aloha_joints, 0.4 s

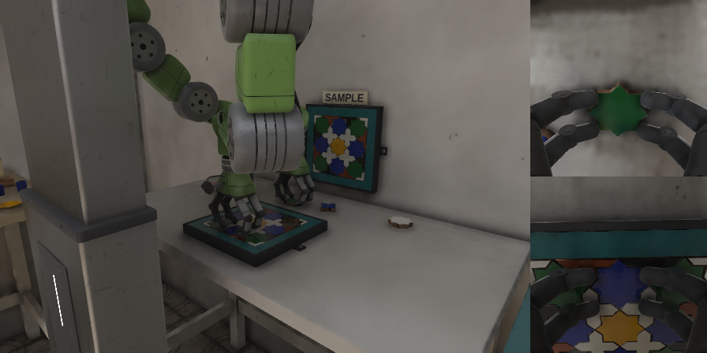R joints -56 -29 20 103 142 115 108, 212 -4 27, 0 0 -100, 0 100 0, 40, tips 18 -29 131, 18 28 130, -18 27 130, -18 -27 130. L joints -18 9 24 51 32 -102 -45, 510 59 8, 0 0 -100, 9 100 0, 38, tips 18 27 131, 18 -27 130, -18 -27 131, -18 27 130. Torso joints 844. Base. Camera -310 -590 362, 70 66 -25, 68 -73 -1
[-0.313, 0.163, 0.425, 0.890, 0.555, -1.782, -0.793, 0.30, 0.018, 0.027, 0.131, 0.018, -0.027, 0.130, -0.018, -0.027, 0.131, -0.018, 0.027, 0.130, -0.977, -0.515, 0.356, 1.804, 2.470, 2.014, 1.877, 0.32, 0.018, -0.029, 0.131, 0.018, 0.028, 0.130, -0.018, 0.027, 0.130, -0.018, -0.027, 0.130, 0.844, 0.000, 0.000, 0.000]

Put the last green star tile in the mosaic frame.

[-0.313, 0.157, 0.433, 0.894, 0.560, -1.794, -0.787, 0.18, 0.018, 0.025, 0.128, 0.018, -0.021, 0.128, -0.018, -0.021, 0.128, -0.018, 0.022, 0.128, -0.767, -0.618, 0.452, 1.899, 2.398, 2.147, 1.560, 0.37, 0.018, -0.032, 0.131, 0.018, 0.031, 0.130, -0.018, 0.032, 0.130, -0.018, -0.032, 0.130, 0.844, 0.000, 0.000, 0.000]
